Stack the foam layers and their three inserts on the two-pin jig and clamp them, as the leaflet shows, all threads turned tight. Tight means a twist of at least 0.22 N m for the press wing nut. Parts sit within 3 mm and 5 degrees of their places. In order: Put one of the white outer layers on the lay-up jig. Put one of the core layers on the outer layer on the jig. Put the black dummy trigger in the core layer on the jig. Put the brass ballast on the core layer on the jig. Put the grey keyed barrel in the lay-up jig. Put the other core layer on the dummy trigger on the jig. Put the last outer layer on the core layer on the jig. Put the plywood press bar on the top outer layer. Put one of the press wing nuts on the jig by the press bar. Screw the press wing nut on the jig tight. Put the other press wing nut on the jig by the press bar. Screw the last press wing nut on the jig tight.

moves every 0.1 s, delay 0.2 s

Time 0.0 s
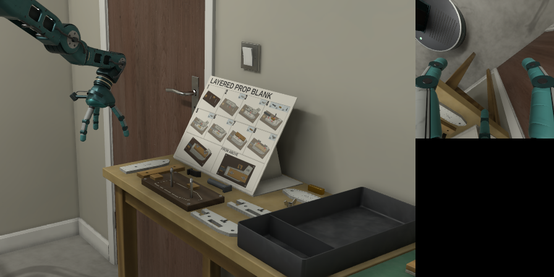C517 R410640739500600500558500581148t500416653i573542653m427542653e390557700

hold
R498501504502497500500t500506500i495497500m505497500
R494502509505492501500t500512500i490494500m510494500
R488503515508485501500i490494500m510494500
R482504521511479501500t500509500i491495500m509495500
R478504523513476502500t500506500i491495500m509495500
R475502523513474502500t500505500i491495500m509495500
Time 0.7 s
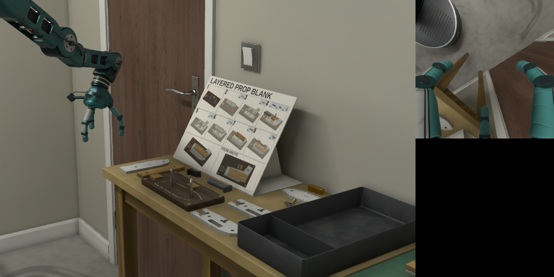C517 R406641744498600509544493589128t500427653i563536653m437536653e387559700

R474501520513472501500t500505500i491495500m509495500
R472500517512472501500t500507500i491495500m509495500
R471499513511471501500t500508500i490495500m510495500
R471498510511471500500t500508500i490494500m510494500
R471497507510471500500t500508500i490494500m510494500
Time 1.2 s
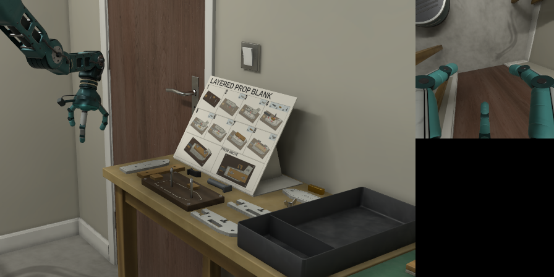C517 R391641756485595528496471596103t500437653i550529653m450529653e377568696

R470496504509471500500t500508500i496498500m504498500
R471495501508471499500t500508500i496497500m504497500
R472495498507470497500t500508500i497498500m503498500
R473495495507470497500t500500499i498499499m502499499
R474495492506470497500t500508499i488493498m512493498
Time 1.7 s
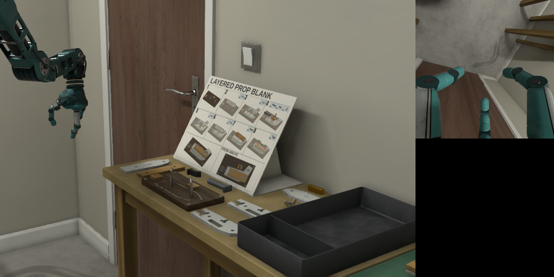C517 R375639758469590531446457573079t500449653i540523653m460523653e368576690

R476494489505470496500t500503500i499499500m501499500
R478493487505471495500t500505500
R480493485505471494500
R482493483504470493500
R484493482503470492500t500501500
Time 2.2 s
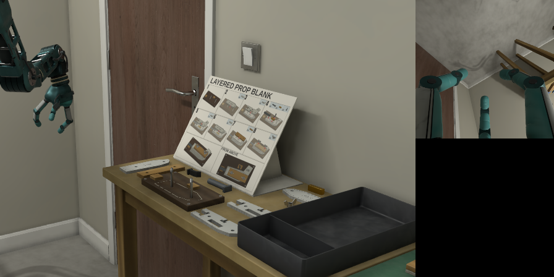C517 R361636753462590520413458527068t500455652i536521653m464521653e360583682

R487492481503471491500
R490491480503472490500
R492490479503471489500
R495488479502472488500
R498487478501473488500
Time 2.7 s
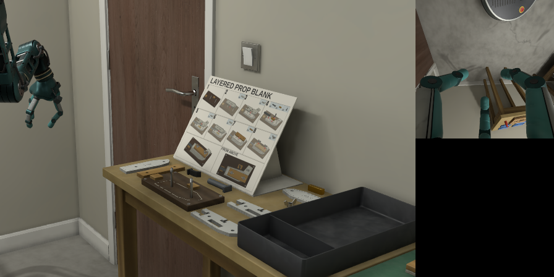C517 R354631742471596506407474473069t500456652i537521653m463521653e355588671

R500487480501474488500
R501487482501477488500
R502488485501482489500
R503491489501487491500
R502495494500492495500
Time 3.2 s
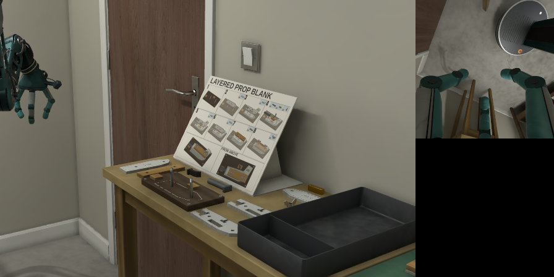C517 R354624731493600500427495432069t500456652i537521653m463521653e352592660

R501498498
R500500500500499500500
R500500501
hold
B500500498
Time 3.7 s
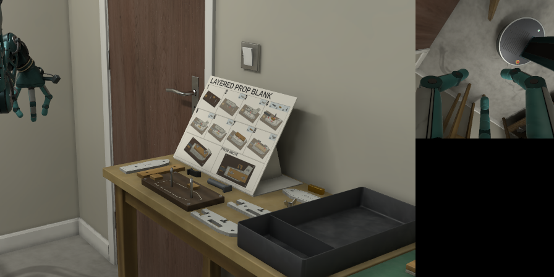C517 R355622728500600500435500424069t500456652i537521653m463521653e352593656

B500500492
B500500483
B500500474
R501500500 B500500467
B500500460
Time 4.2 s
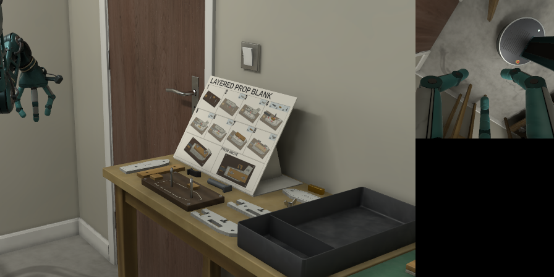C517 R359622728500600500432500427069t500456652i537521653m463521653e353593656

B500500452
B500500445
R501500499 B500500440
B500500435
B500500430
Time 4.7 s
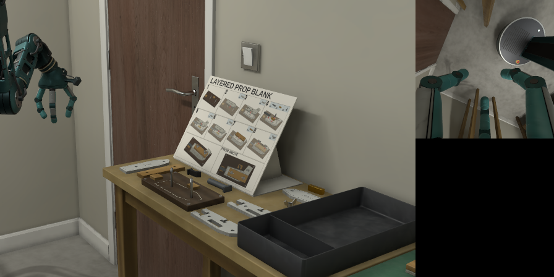C517 R377622724500600500420500440069t500456652i537521653m463521653e358593654

R500500500500501500500 B500500426
B500500423
B500500420
B500500418
B500500418
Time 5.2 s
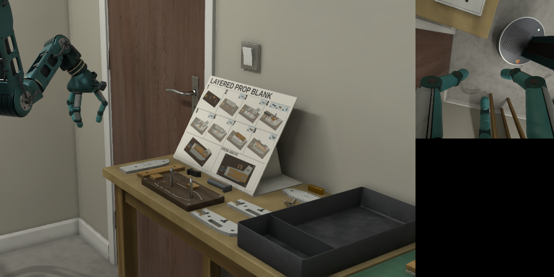C517 R404622710500600500406500465069t500456652i537521653m463521653e366593648

B500500419
B500500419
B500500420
B500500423
B500500427
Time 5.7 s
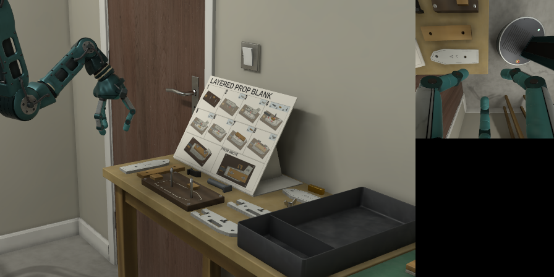C517 R428622687500600500400500495069t500456652i537521653m463521653e373593640

B500500432
B500500436
B500500442
B500500448
B500500455
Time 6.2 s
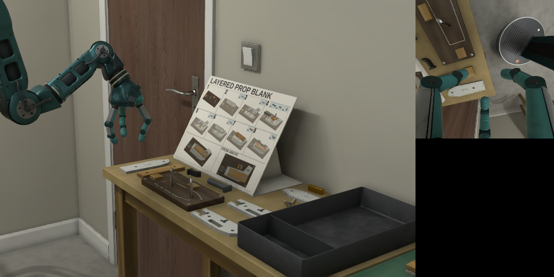C517 R442622662500600500402500522069t500456652i537521653m463521653e377593631

B500500463
B500500470
R500500501 B500500478
B500500486
R500500501500499500500 B500500494
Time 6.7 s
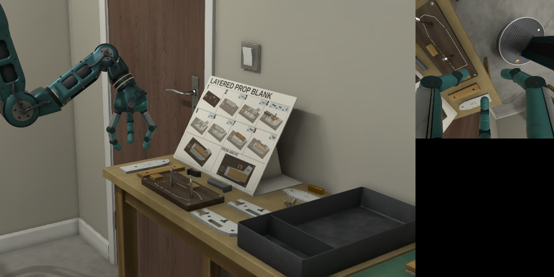C517 R447622647500600500407500536069t500456652i537521653m463521653e378593626

B505500499
B513500501
R501500500 B524500501
B534500501
B543500500
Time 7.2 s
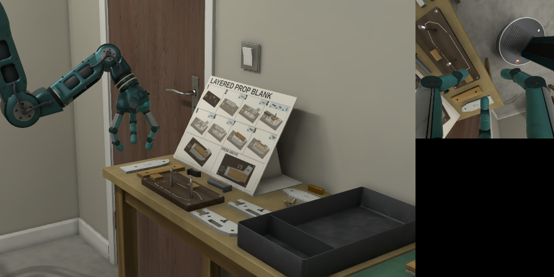C517 R450622645501600500407501537069t500456652i537521653m463521653e380593624

B550500500
B556500500
B561500501
B565500501
B567500501
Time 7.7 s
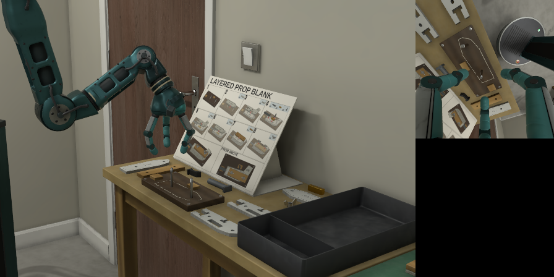C517 R476622637500600500407500537069t500456652i537521653m463521653e403593617

B567500500
B565500500
B562500500
B557500500
B551500500
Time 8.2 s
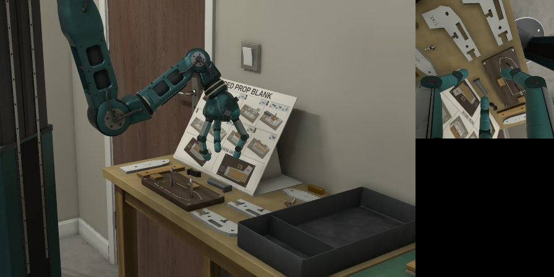C517 R511622627500600500407500537069t500456652i537521653m463521653e438593607

B543500500
B535500501
B526500501
B516500500
hold
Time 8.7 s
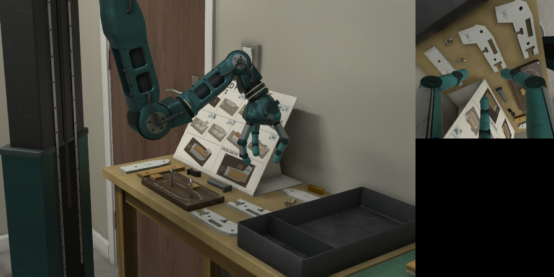C517 R535622620500600500407500536069t500456652i537521653m463521653e464593600

hold
R498498501 B500500500
R504493502t500499500i501501500m499501500
R514488503
R528490506
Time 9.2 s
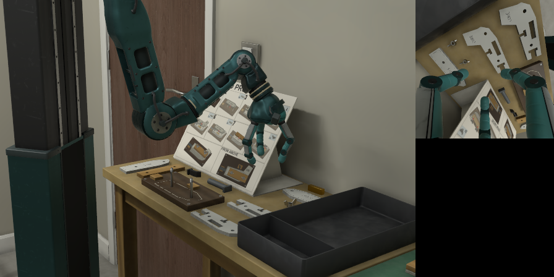C517 R537621620500600500407500536070t500456652i537521653m463521653e468593598

R540494510500501500500
R546497513
R547499514500501500500
R547504513
R545511512500501499500
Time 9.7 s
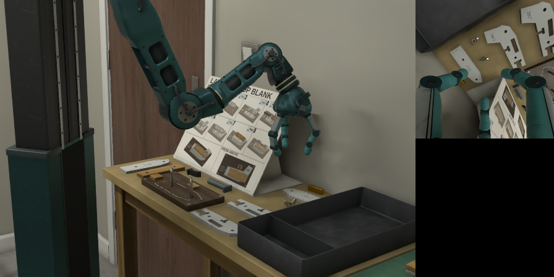C517 R556618625500600500407500537071t500456652i538522653m462522653e483588605

R537525510
R527538507500501499500
R517545504
R509545503
R504539502
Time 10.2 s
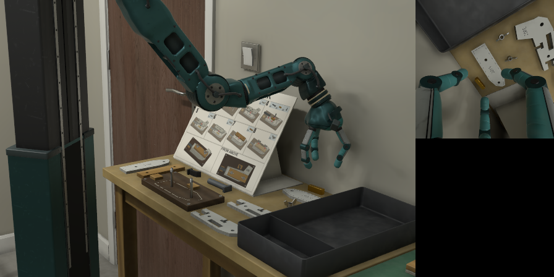C517 R576630630499600500408499539071t500456652i538522653m462522653e499578611

R501531500
R500520500
R500511500
hold
R499501500
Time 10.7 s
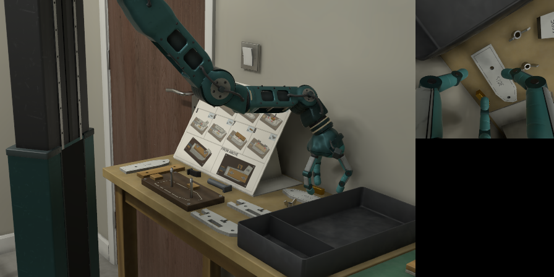C517 R578647630500600500408500539071t500456652i538522653m462522653e502575612

hold
hold
Rt500511500i510506500m509495500
Ri512507500
hold
Rm504498500
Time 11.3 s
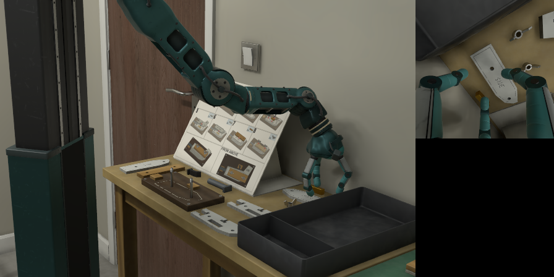C517 R577648630500600500408500539071t500457652i539523653m463521653e502575612

hold
hold
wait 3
R495507501
R491513502
R493515501
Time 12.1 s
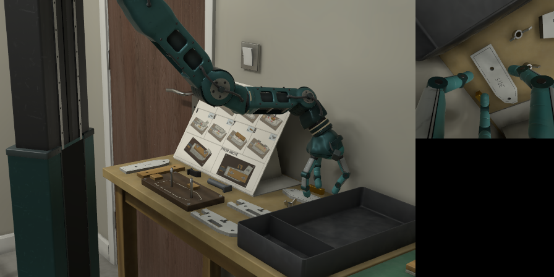C517 R577648630500600500408500539066t500467652i550529653m471517653e502575612

R498512500
R500509500
R501505500
R500503500
hold
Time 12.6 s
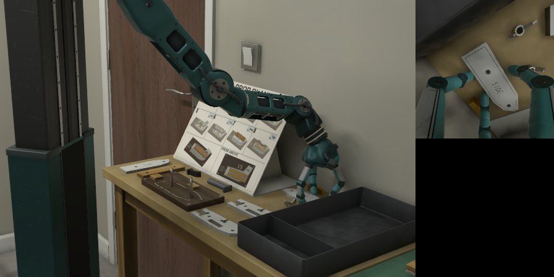C517 R575654631500600500408500539066t500467652i550529653m471517652e502575612

Ri499499500
hold
Ri498499500m499501501
hold
R500502499m498501501
hold
Ri501500500m499500500
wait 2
Ri486492500
Rm499501501
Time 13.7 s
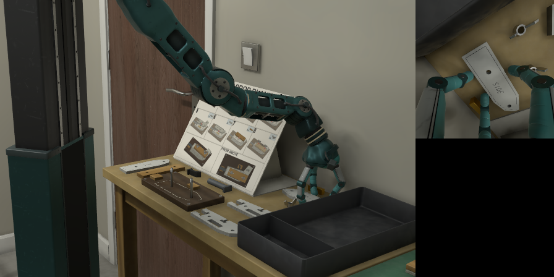C517 R575654631500600500408500539066t500467652i550529652m472516652e502575613

hold
hold
Rt500501500
Rt500502500
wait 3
R498490500
R497475500500501500500
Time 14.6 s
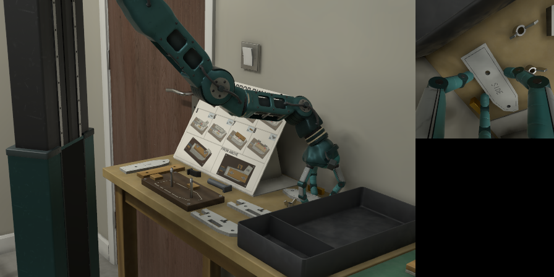C517 R575654631500600500408500539060t500467653i542524653m471517653e502575613

R497461496500506500500t500501500m502499499
R495454489499513501500
R490458482499524502500t500499500m501499499
R488473482500526502500
R494489490500515501500
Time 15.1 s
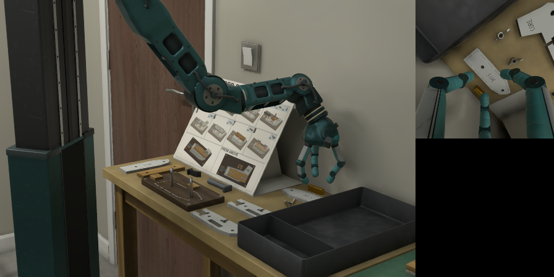C517 R573636628500600500415500552054t500468653i536521652m472516652e498578611

R499498497
hold
R500500500500500500500t500497500i495497500m497502500
R500497501500499500500t500491500i501500500m492505500
R501493502500496500500t500489500i503502500m490506500
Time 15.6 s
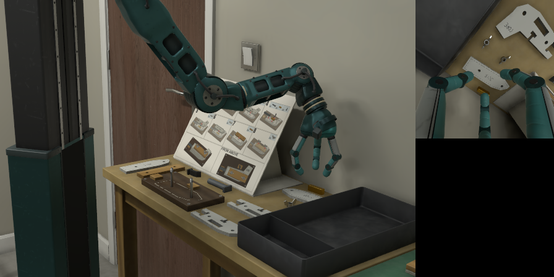C517 R571632624499600500426499567055t500467653i536521652m472516652e498579610

R504493506500492499500
R507497509500488499500
R508502511500486500500
R508508511500485500500
R506520509500487499500
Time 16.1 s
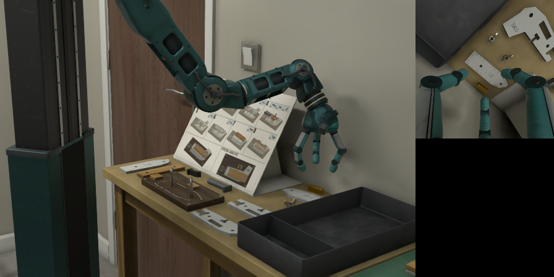C517 R573630627500600500417500556071t500456653i538522652m462522652e498578611

R505533507501490499500
R503534504501494500500
R501527501
R500518500500500499500
R500510500500500499500
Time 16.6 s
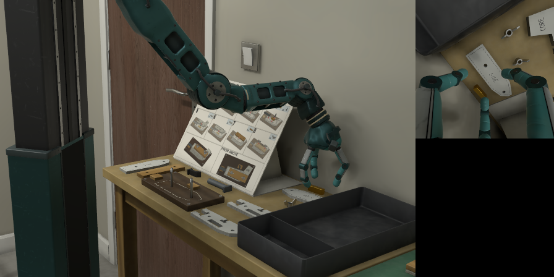C517 R575643631499600500408499540072t500456653i538522652m462522652e500577612

R500504500
hold
hold
hold
Rt500511500i512507500m510494500
hold
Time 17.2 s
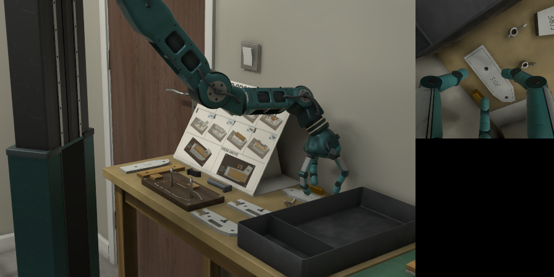C517 R576647631500600500408500540072t500456653i538522652m462522652e500576612

hold
hold
hold
hold
hold
hold
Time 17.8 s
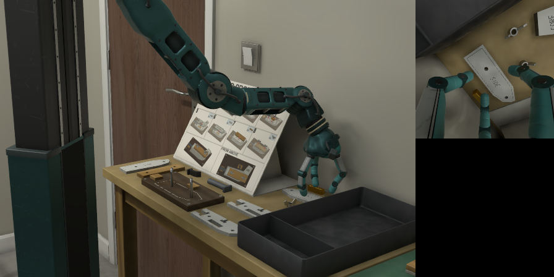C517 R575647631500600500408500540066t500466653i550529652m472516652e500576612

hold
R500506503500497500500
R501512506500494500500
R501514504500495500500
R501513502
R501510500
R500506500
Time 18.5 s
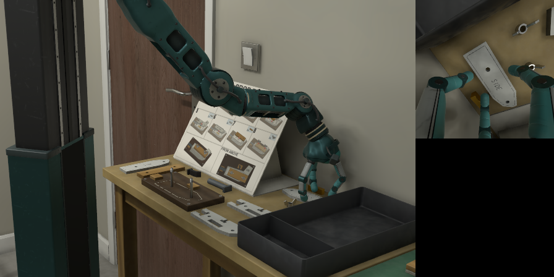C517 R576652633500600500406500534066t500467653i550529652m472516652e501575613

hold
hold
R500501500i492495500
Ri486492500
Rt500501500m500500501
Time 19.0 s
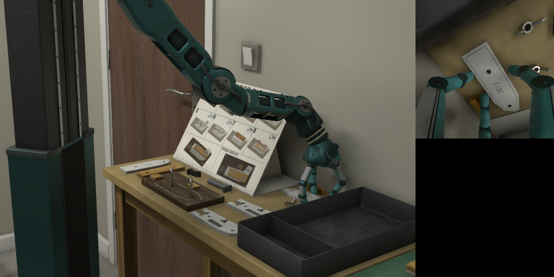C517 R576654633500600500406500534066t500467652i550529652m472516652e503574613

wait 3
Rt500502499
Rm499500500
hold
Rt500502500
hold
hold
R500490500
R500476499500501500500
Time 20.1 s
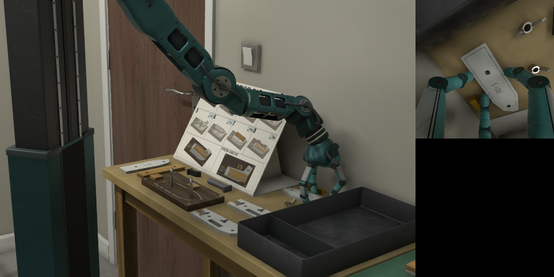C517 R576654633500600500406500534060t500467653i543525653m471517652e503574613

R499461495500507500500t500500499m501499500
R496453489499514501500
R489458481499524502500t500499500
R484469477499533502500
R484484482499530502500
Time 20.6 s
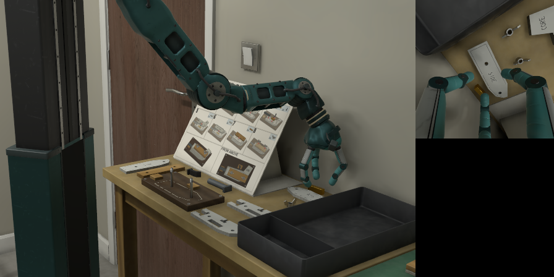C517 R575639630500600500410500544056t500468652i537521652m471517653e499577611

R491495491499516502500
hold
hold
R502495501500498500500t500497500i495497500m497502500
R505491502500495499500t500495500i497498500m495503500
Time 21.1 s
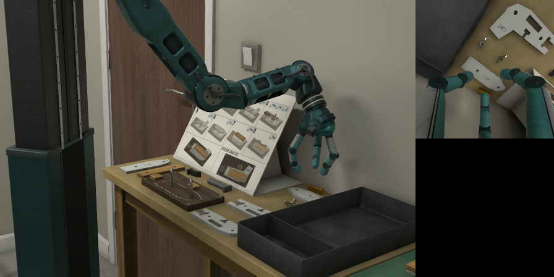C517 R569630623497600500433499574055t500467652i536521652m472516653e499578610

R510493505500491499500
R514499507500488499500
R516507509501486499500
R516517509501486499500
R512528506500489499500
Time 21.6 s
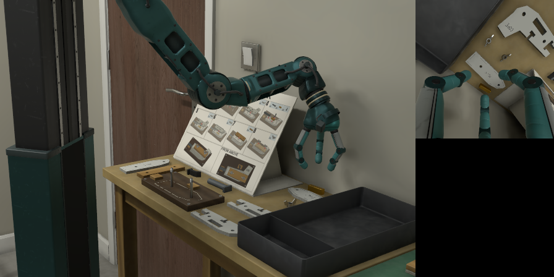C517 R573628625499600499424500565060t500462652i533519652m467519653e501576611

R508535504500493499500
R503533502501497499500
R501525501501499499500
R500515500
R500507499
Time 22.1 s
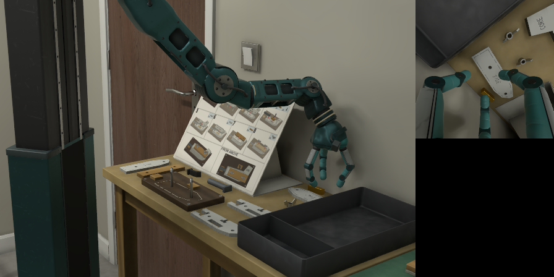C517 R579642628499600500414499551060t500462652i533519652m467519653e504573612

R500503500
hold
hold
hold
Rt500505500i513508500m505497500
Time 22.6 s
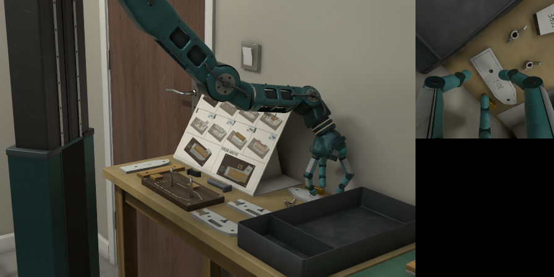C517 R579647628500600500414500551060t500462652i533519652m467519653e505572613

hold
Ri513508500m504498500
hold
hold
hold
hold
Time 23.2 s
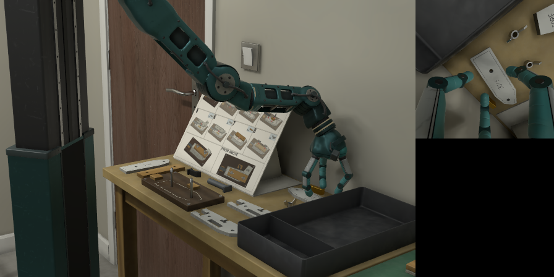C517 R579647628500600500414500551064t500467652i547527653m471517653e505572613

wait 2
R499507500
R498514500
R499514500
R500511500
R500508500
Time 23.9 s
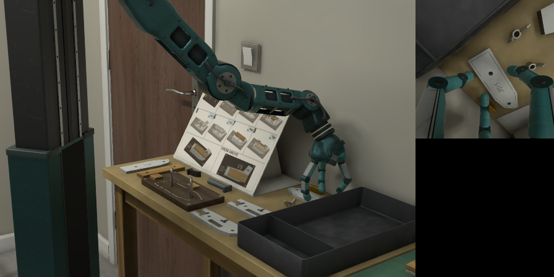C517 R579651628500600500414500551065t500467652i548528653m471517653e506571613

R500505500
hold
hold
Ri490494500
Ri489494500
hold
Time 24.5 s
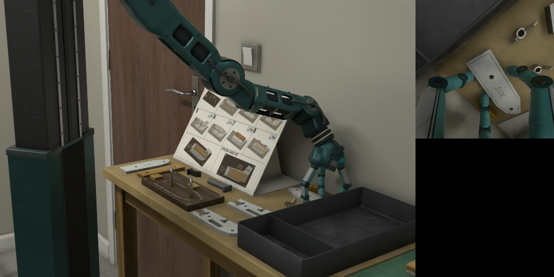C517 R579654628500600500414500551064t500467652i548528653m471517653e508569614

Ri491495499
Rt500501500i487492498
Ri485492498
Rt500502500i485491497m501499499
Ri485491497m502499499
Rt500503500m503498499
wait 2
R500502500
R500503500
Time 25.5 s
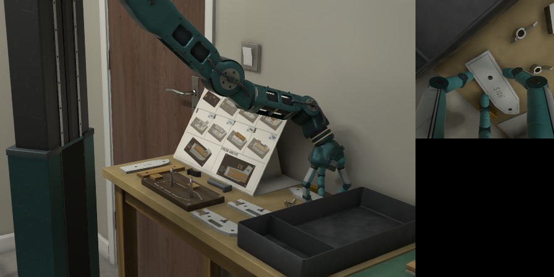C517 R579654628500600500414500551059t500467653i540523653m471517652e508569614

R500504500
hold
Rt500501499i494496499m501499500
R500505500501500501500t500501498i491495499
Ri487493498m502499500
